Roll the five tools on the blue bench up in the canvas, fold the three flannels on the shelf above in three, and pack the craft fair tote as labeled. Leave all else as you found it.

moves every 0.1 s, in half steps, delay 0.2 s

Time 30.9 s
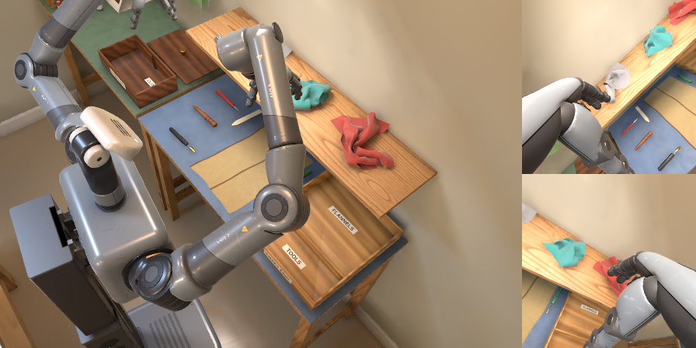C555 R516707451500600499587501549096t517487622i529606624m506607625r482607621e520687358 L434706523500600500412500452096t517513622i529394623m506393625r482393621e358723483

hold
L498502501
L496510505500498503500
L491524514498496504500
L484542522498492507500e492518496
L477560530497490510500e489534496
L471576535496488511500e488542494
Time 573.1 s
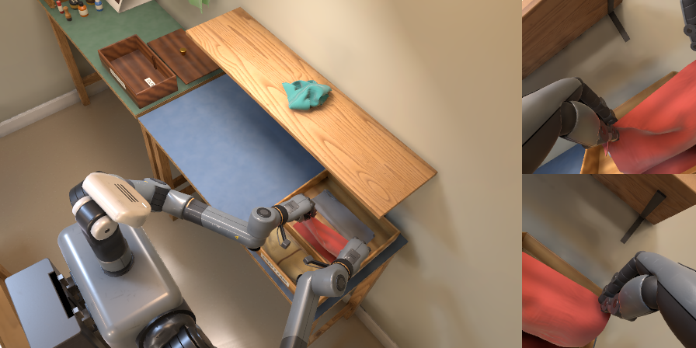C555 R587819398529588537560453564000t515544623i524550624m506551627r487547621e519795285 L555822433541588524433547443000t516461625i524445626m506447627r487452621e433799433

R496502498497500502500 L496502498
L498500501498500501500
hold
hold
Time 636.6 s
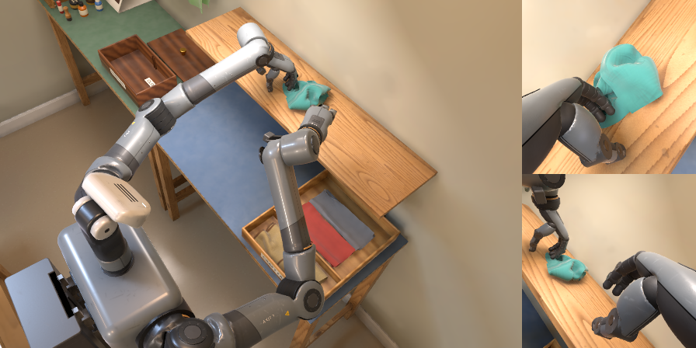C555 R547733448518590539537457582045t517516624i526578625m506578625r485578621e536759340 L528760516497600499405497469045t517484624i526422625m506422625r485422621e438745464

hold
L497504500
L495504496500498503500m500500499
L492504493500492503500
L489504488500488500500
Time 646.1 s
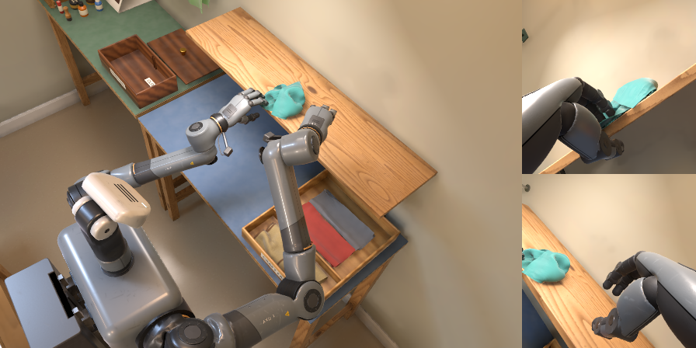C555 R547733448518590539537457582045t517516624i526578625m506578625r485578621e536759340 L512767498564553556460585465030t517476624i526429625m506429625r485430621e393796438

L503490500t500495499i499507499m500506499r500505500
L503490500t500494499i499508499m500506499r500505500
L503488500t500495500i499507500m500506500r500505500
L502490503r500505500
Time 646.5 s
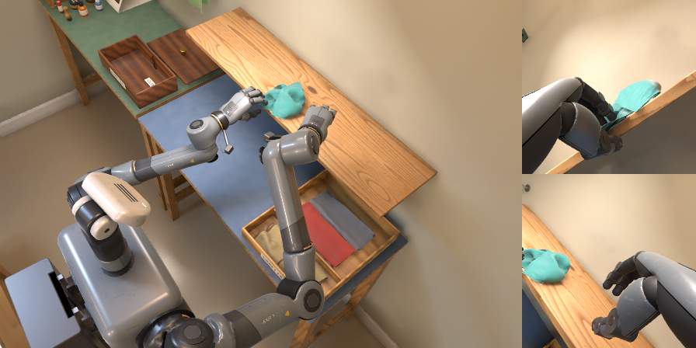C555 R547733448518590539537457582045t517516624i526578625m506578625r485578621e536759340 L512765499564553556460585465017t517470624i525437625m506437625r486436621e393795440

L501494502t500496500i499506500m500505500r500505500
L501496502t500495500i499507500m500506500r500505500
Lt500495500i499507500r500505500
Lt500495500i499507498m500505500r500505500
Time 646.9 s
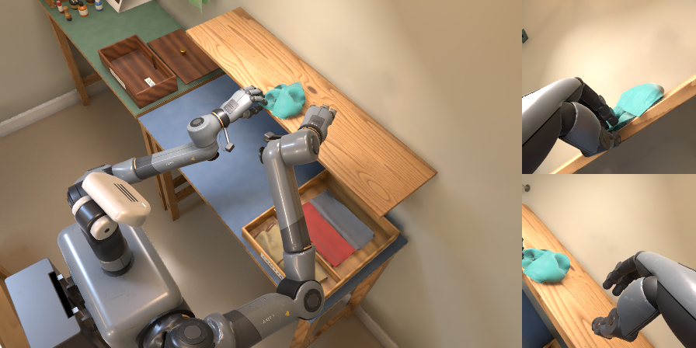C555 R547733448518590539537457582045t517516624i526578625m506578625r485578621e536759340 L513763499564553556460585465007t517466624i524443625m506442625r486442621e394794441

Lt500493499m500506499r500505500
Lt500492499m500506499r500505500
Lt501492498m500502499r500505500
Lt503480493i499512496m500506497
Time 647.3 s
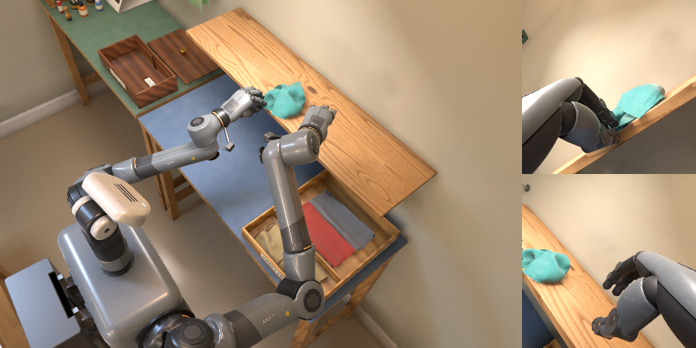C555 R547733448518590539537457582045t517516624i526578625m506578625r485578621e536759340 L513763499564553556460585465000t516463624i524448625m506448625r487448621e394794441

Lt504469486i498520492m500509495
Lt505466483i498522490m500511494
hold
hold
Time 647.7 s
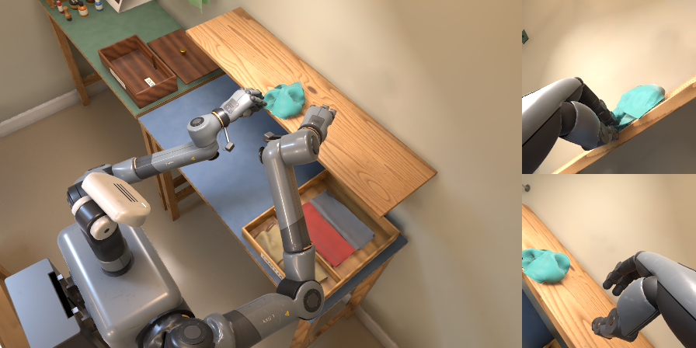C555 R547733448518590539537457582045t517516624i526578625m506578625r485578621e536759340 L513763499564553556460585465000t516459623i524448625m506450625r487452621e394794441

hold
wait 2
R502500499503498500500 L503494500
R502498496 L503484500500502500500
R502498493503500498500 L504474499
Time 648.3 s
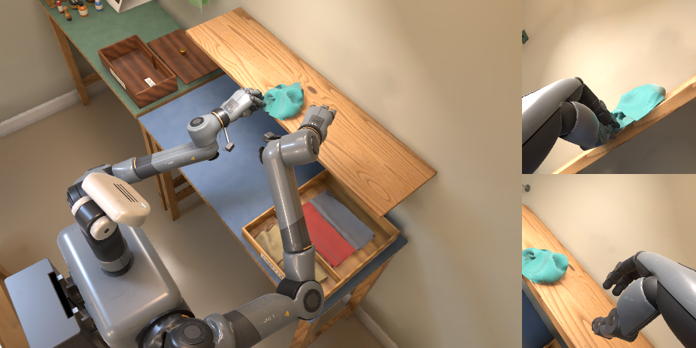C555 R547733448518590539537457582045t517516624i526578625m506578625r485578621e536759340 L513763499564553556460585465000t514456622i524451625m506448625r487452621e394794441

R501498492503502498500 L504468499
R500496490506500498500 L506464498e501474527
R502494489506500498500 L506460498500502500500e502470529
R502494486506500498500 L508454497e506470528
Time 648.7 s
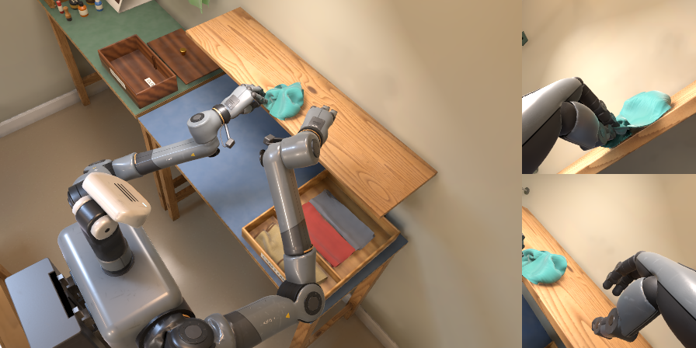C555 R547733447519589542536454581045t517516624i526578625m506578625r485578621e536760339 L514758499564553555460585465000t514456622i524451625m506448625r487452621e394791444

R502492483508500497500 L512450496502504499500e511470527
R503492478508498497500 L514446495
R503488475508498497500 L517442492502504499500
R504488472509498496500 L518438491502504499500
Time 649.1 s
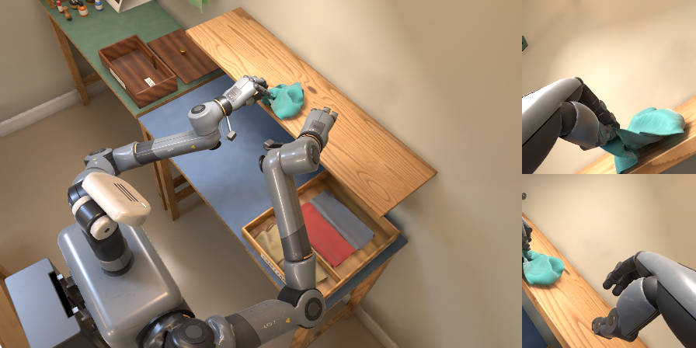C555 R548731444520586546535449579045t517516624i526578625m506578625r485578621e537763336 L516749498565553554459585466000t514456622i524451625m506448625r487452621e395784450

R504486469509498496500 L520434490502504499500
R504486469509498496500 L520432490502506499500
R503486470509498496500 L521432491502506499500e522452529
R503488470508500497500 L520434493502504499500
